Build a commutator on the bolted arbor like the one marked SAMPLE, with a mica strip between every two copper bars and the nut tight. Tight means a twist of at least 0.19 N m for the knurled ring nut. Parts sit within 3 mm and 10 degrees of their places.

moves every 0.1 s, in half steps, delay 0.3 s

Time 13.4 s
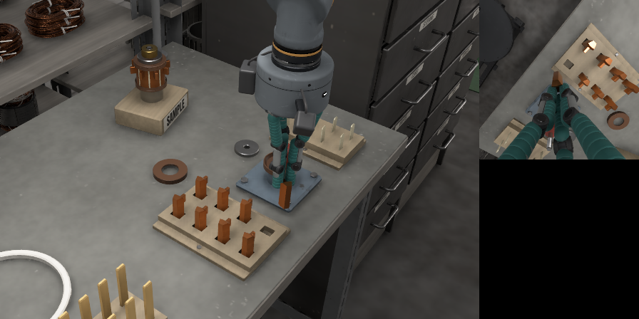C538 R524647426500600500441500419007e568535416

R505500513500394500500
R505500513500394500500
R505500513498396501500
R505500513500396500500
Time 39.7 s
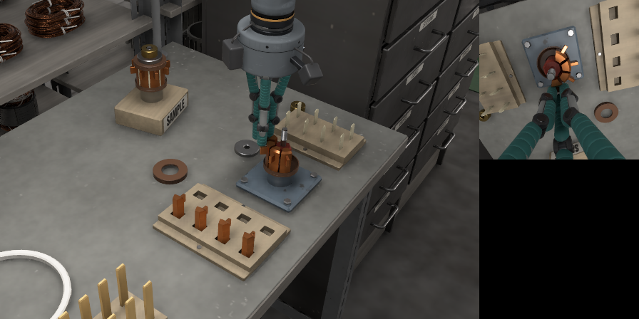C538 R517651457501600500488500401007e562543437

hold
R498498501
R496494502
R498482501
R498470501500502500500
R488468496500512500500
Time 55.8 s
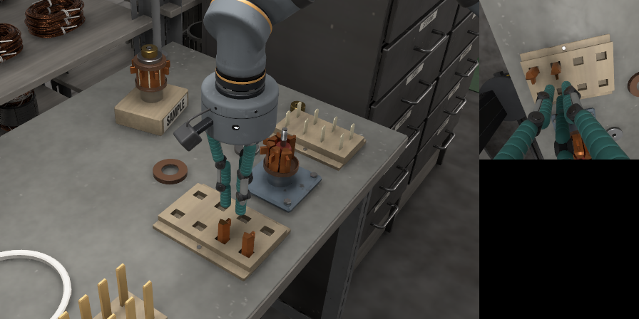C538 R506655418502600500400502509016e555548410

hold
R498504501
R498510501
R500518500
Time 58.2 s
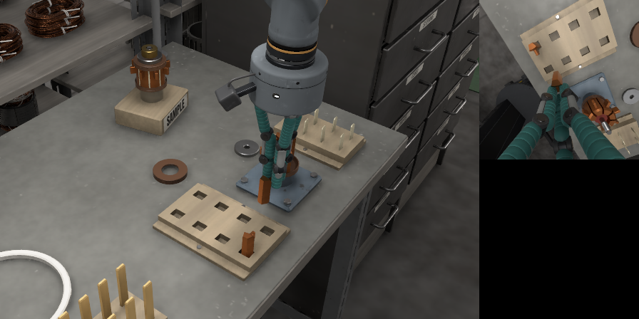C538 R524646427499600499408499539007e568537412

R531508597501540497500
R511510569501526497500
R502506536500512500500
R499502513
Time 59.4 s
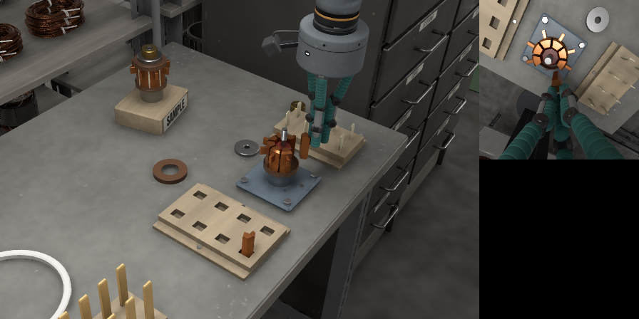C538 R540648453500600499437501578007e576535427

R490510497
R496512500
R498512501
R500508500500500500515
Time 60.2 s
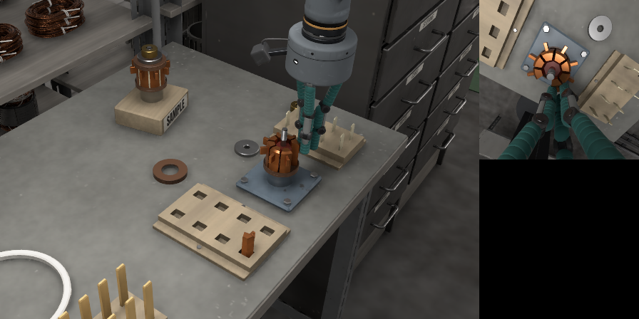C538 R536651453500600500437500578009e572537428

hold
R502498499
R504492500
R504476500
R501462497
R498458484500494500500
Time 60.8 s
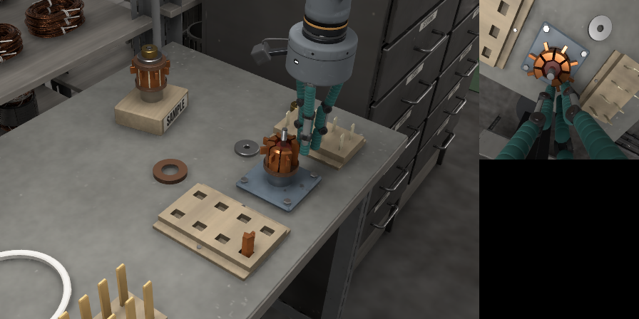C538 R536651453499600500437500578013e572537428

R495466465499484498503
R482484434499468498500e500496452
R466504406500452500500e485506443
R446528388502442499500
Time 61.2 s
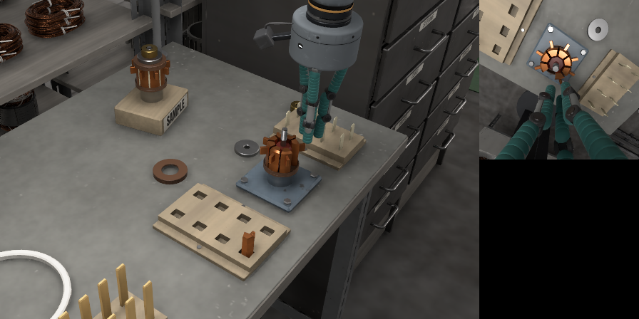C538 R536643451499600500435500576013e576534425

R432546387502436499500
R428554393499438498500
R433550404498444501500
R450534430499460503500
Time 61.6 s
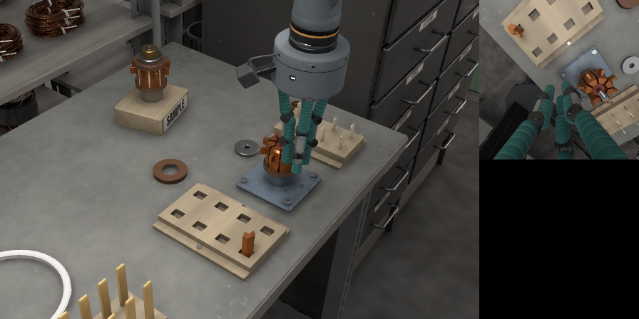C538 R527646430500600500412500547016e573535414

R470516458499476503500
R487504484499488503500
hold
hold
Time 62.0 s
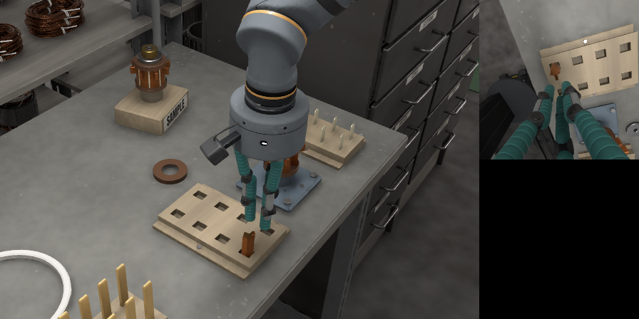C538 R516655413501600500401501514016e561543405

hold
hold
R501504502
R501510502498500501500
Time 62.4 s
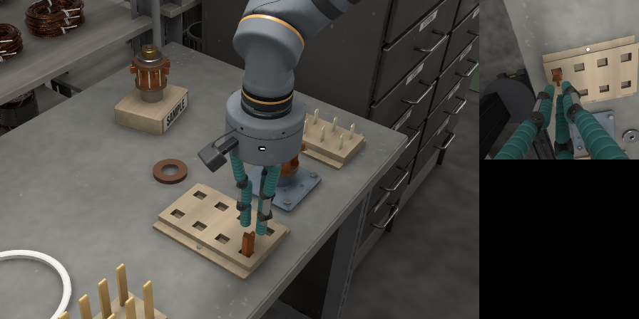C538 R514655411500600500400500509016e560544404

R500518500
R498524501
R500520500
R500512500500500500484
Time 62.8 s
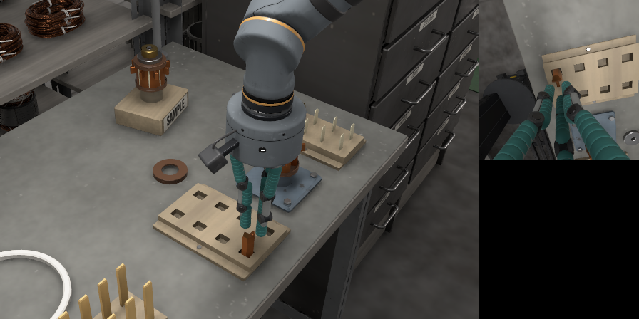C538 R514657411500600499400500509016e560544404

hold
R500502500
hold
hold
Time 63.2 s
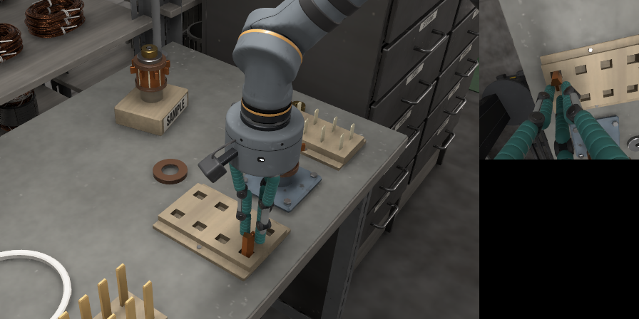C538 R514660411500600499400500509012e558546405

hold
R500498500
R500492500
R500480500500502500500
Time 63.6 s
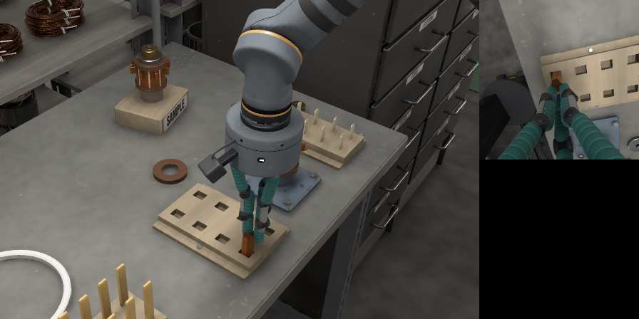C538 R514661411500600499400500509007e558546405

R504458505500508500500
R511442511500516500500
R526448526500542500500
R542464544499568498500
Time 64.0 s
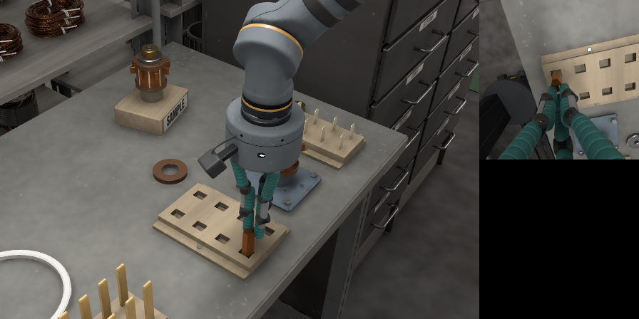C538 R514659411500600499400500510007e559545405

R556482557499588498500
R561494564499600498500
R564500567501604497500
R562500568501604497500
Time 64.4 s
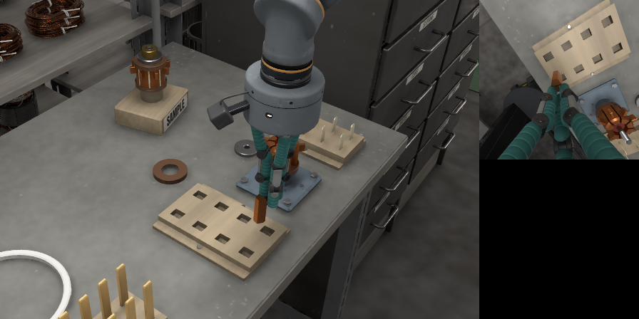C538 R519648416499600499408500539007e566539406

R550502570501598497500
R536502567501586497500
R519504551501560497500
R507504532502534499500
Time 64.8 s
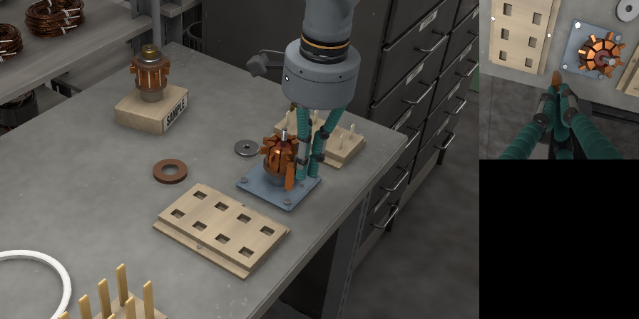C538 R534647433499600499470501595007e574535412

R502502514
hold
R500500500500500500500
hold
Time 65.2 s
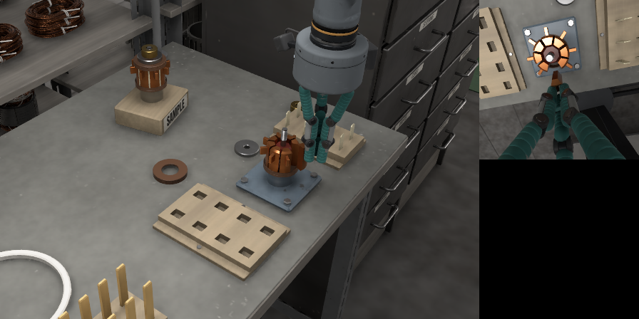C538 R538648442500600499508501600007e576535418

hold
R498498501500502500500
R494498502
R491500504501502502500
R488500507
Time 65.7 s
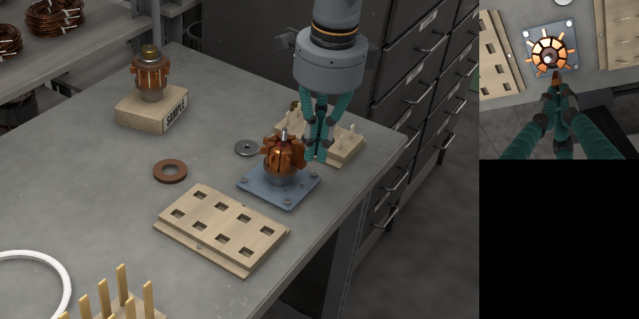C538 R538648443500600499509500600007e576535419

R487502510
R487504510
R491510506
R497514503
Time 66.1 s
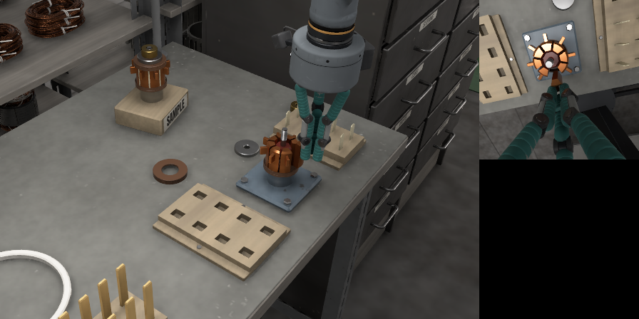C538 R536648443500600500510500599007e575536419

R498512501
R500508500500500500515
R500504500500500500506
hold
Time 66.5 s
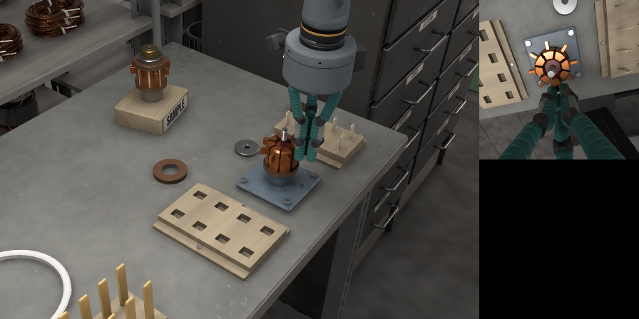C538 R534650445500600500510500599007e573538421

hold
hold
hold
R502498499
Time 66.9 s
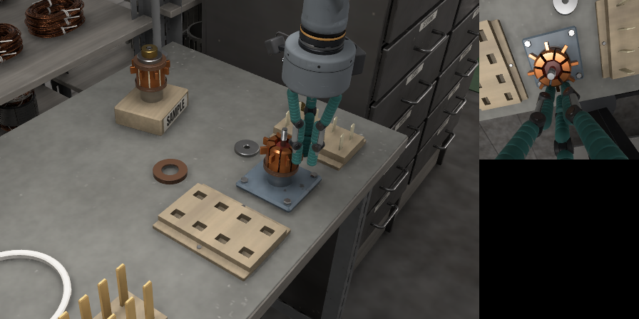C538 R534651445500600500510500599013e572538421

R504494498
R504480498
R505468502500496500500
R512464513500484500500
R523470525500466500500
R537482548499440498500
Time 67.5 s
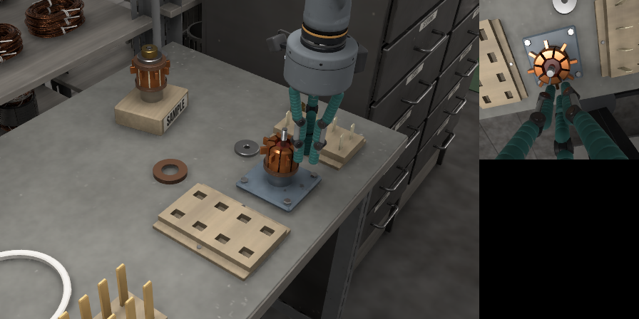C538 R535650445500600500510500599013e574537420

R547494567501420497500
R544502581499406498500
R536508589500400500500
R532524595500398500500
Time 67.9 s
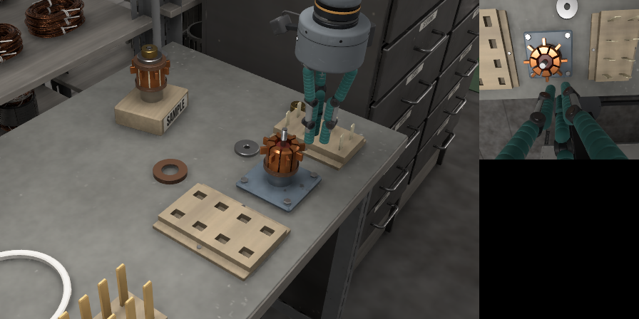C538 R539643450499600500484500599013e578533423

R531540593502400499500e496524575
R525546583502410499500
R521542567500426500500
R514528544500452500500
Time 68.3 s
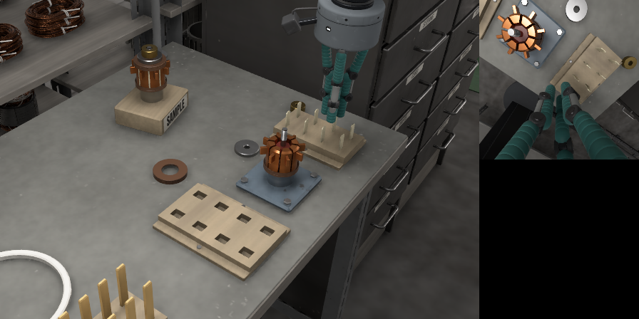C538 R548645469500600500422500563013e580534437

R507514523503476501500
R501504508503490501500
hold
hold
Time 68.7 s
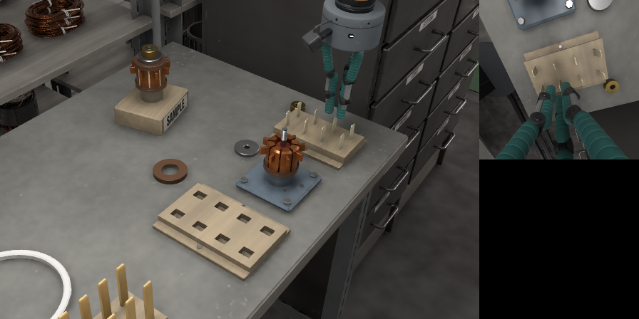C538 R553654484500600499401500514013e579539451

hold
R501502497501500502500
R501506497502500504500
R502512499
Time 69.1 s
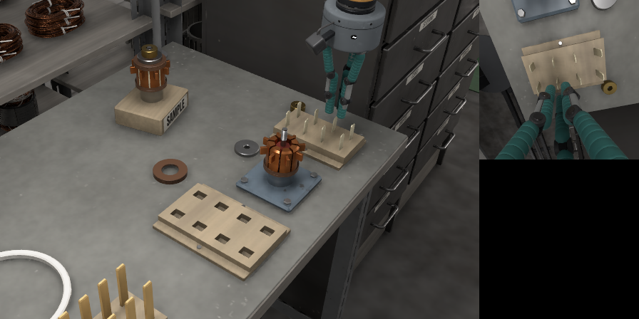C538 R553655485500600500400500510013e579539451

R503516501501500502500
R500514500
R500508500500500500487
hold
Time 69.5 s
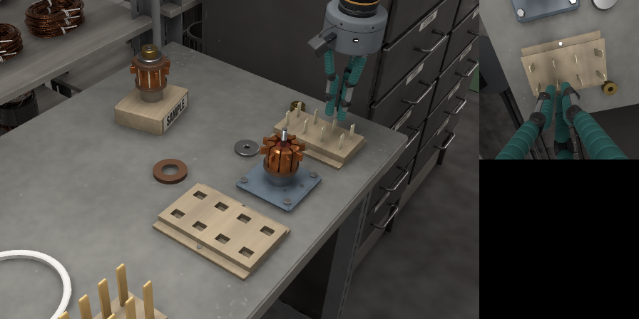C538 R553656485498600501400498509013e580539451

R500500500
hold
hold
hold
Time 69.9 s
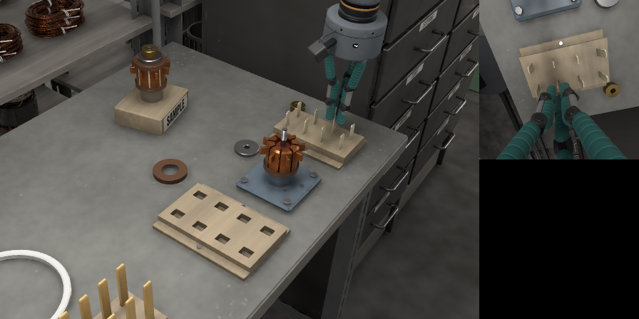C538 R553658485498600501400498509007e579540452

hold
R500492500
R500480500
R499452498500504500500
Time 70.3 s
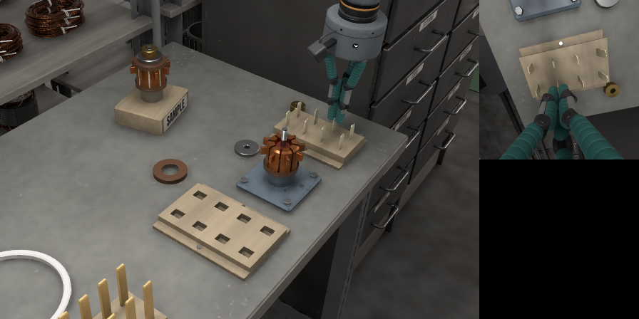C538 R553658485498600501400498509003e579540452

R499426492500510500500
R493412477500528500500
R485414459497550499500
R476438441496576500500
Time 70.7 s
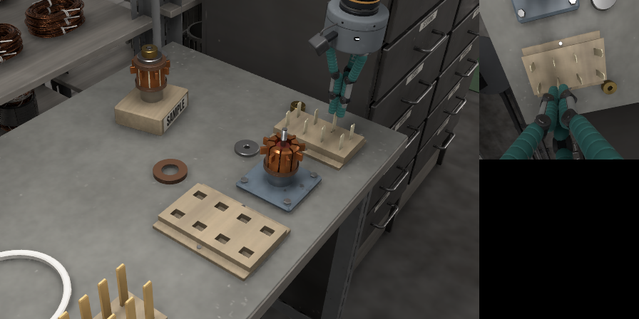C538 R553655485498600501400498510002e581538450

R469466429496594500500
R465488424497602499500
R460498423497604499500
R455500428497604499500
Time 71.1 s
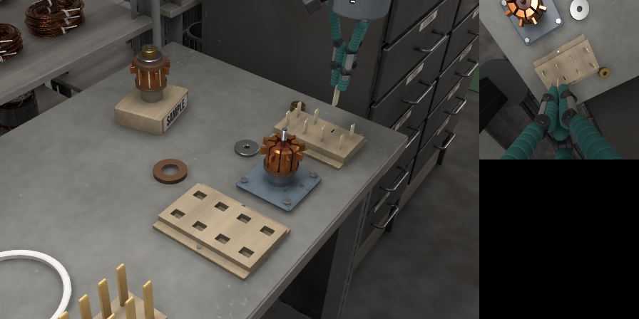C538 R551637479497600501407497537003e585531438

R451500433497602499500
R448500435497600499500
R450502441498596501500
R457506453498578501500
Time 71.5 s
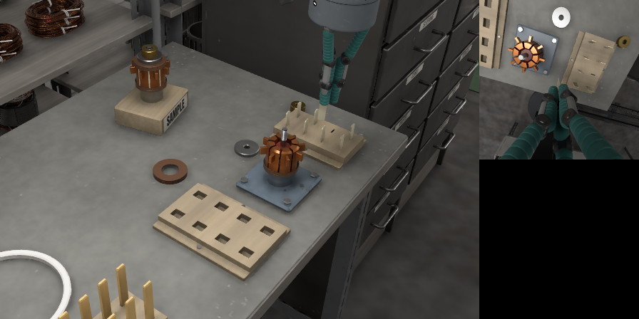C538 R543634462499600500458499591003e582531427

R469510467498556501500
R484510483501530502500
R495508493501512502500
hold
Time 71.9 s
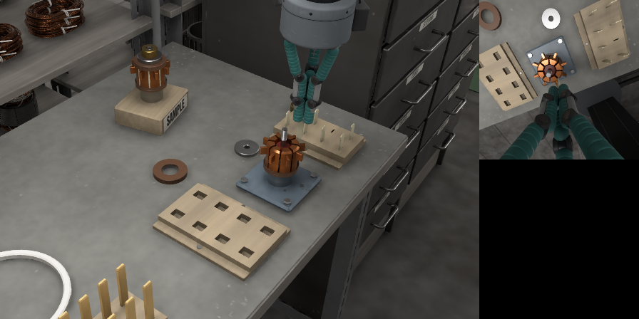C538 R531635448500600500534500594003e576534420

R500500500
hold
hold
hold
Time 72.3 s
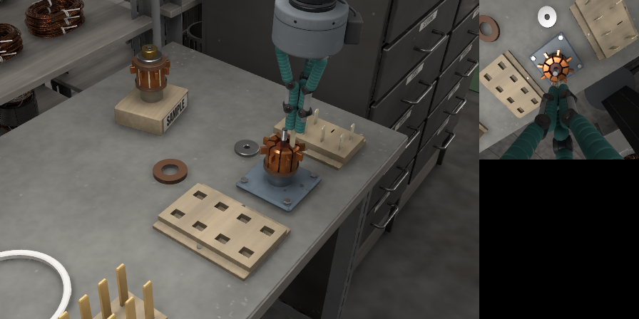C538 R529636446500600500547500588003e575535419

R500502500
R499506498
R499508498
R500510500
R500512500
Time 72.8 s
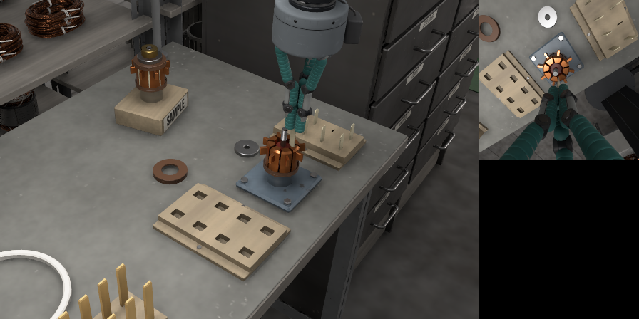C538 R529636446500600500547500588003e575535419

R500512500501500502500
R500510500
R500510500
R500510500
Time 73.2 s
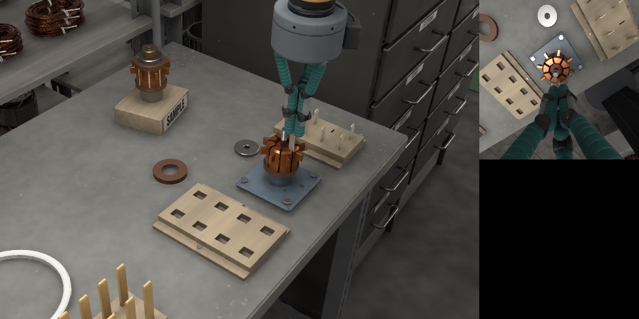C538 R529638445500600500547500588003e574536419

R500512500
R500512500
R500510500
R500510500
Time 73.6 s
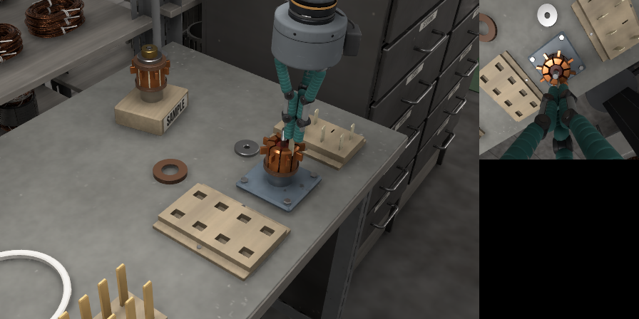C538 R529641445499600500547500588003e574537419

R500512500
R500512500
R500510500
R500510500
